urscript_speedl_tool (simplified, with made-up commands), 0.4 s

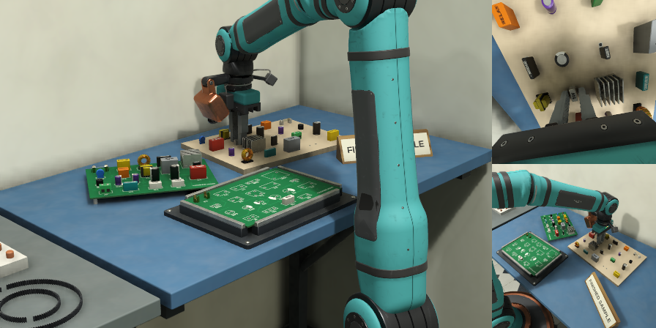R -25 573 1849, 0 100 0, 61 0 -79, 19. Base. Camera 601, 0 33 95, 100 1 0

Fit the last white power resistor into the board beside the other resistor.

speedl(in_tool([0.001, 0.000, 0.001, 0.00, 0.01, 0.00]), a=5)
rq_move(238)
set_base([0.000, 0.000, 0.000])
